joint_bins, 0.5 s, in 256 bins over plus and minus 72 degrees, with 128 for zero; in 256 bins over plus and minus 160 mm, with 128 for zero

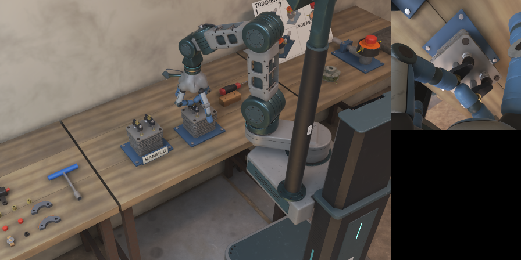R joints -47 22 -3 126 0 56 108, 427 245 953, 0 0 -100, 14 -99 0, 3, tips 0 -11 127, 100 0 155, 0 11 128, -97 0 156. Torso joints 568. Base. Camera -764 876 2018, 66 -35 -66, -49 -87 -2

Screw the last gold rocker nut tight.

128 128 128 128 128 129 131 16 128 122 130 128 128 128 128 135 132 128 128 128 128 128 128 128
